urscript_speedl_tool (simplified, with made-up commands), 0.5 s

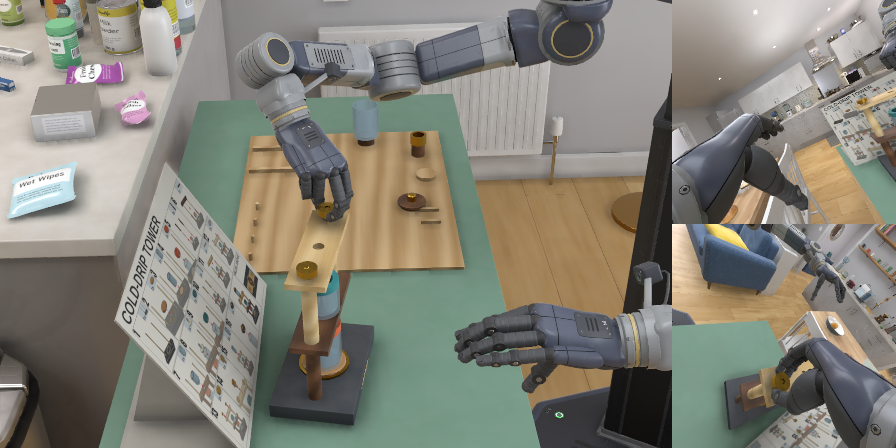R -37 739 1192, 2 100 -2, 61 -3 -79, 22, tips 15 27 124, 24 63 125, 6 65 125, -10 43 56, -22 41 51. L 165 724 817, -71 69 12, 70 71 9, 96, tips 15 12 123, 21 -106 124, 4 -106 125, -13 -107 122, -28 -104 102. Base. Camera 1013, -2 54 84, 100 3 0

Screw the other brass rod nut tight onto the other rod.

right: speedl(in_tool([0.000, 0.002, 0.001, 0.00, -0.05, 1.95]), a=5)
right: rq_move(238)
right: set_thumb([0.000, 0.000, 0.000])
right: set_index([0.000, 0.000, 0.000])
right: set_middle([0.000, 0.000, 0.000])
right: set_ring([0.000, 0.000, 0.000])
right: set_little([0.000, 0.000, 0.000])
left: speedl(in_tool([0.001, 0.000, -0.001, 0.00, 0.00, 0.00]), a=5)
left: rq_move(0)
left: set_thumb([0.000, 0.000, 0.000])
left: set_index([0.000, 0.000, 0.000])
left: set_middle([0.000, 0.000, 0.000])
left: set_ring([0.000, 0.000, 0.000])
left: set_little([0.000, 0.000, 0.000])
set_base([0.000, 0.000, 0.002])
